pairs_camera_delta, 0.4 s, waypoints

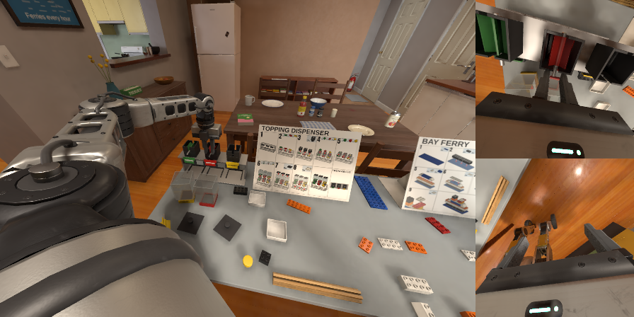R 347 317 112, 0 79 61, 71 43 -56, 110. L -124 -34 694, 0 80 61, 99 11 -13, 20. Base. Head 45 38. Camera 579, 0 -79 -61

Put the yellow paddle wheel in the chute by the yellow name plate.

R: position x=+0 y=+0 z=+0 | L: position x=-10 y=-23 z=-33 rotation rx=+0.1 ry=+6.4 rz=+4.8 | base forward=+0 left=+0 turn_left=+0.0
